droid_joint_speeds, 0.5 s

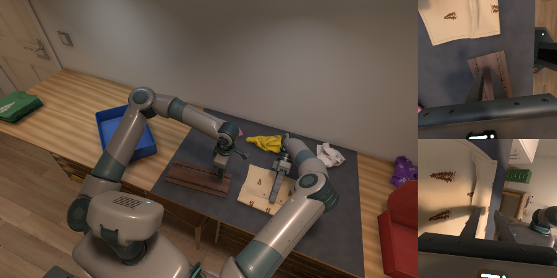R joints 113 19 -140 67 -32 115 -70, 547 -262 945, -79 -12 -60, -60 -9 80, 37. L joints 117 13 -99 102 115 -83 4, 514 -27 984, 0 0 -100, -99 -15 0, 20. Torso joints 571. Base. Camera -1 -242 1820, 59 33 -74, 52 -85 3

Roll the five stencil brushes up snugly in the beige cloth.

[0.05, 0.02, 0.10, -0.10, -0.11, -0.02, -0.02, 0.71, -0.04, -0.06, -0.01, -0.18, -0.02, -0.04, -0.11, 0.81, 0.000, 0.000, 0.000, 0.000]
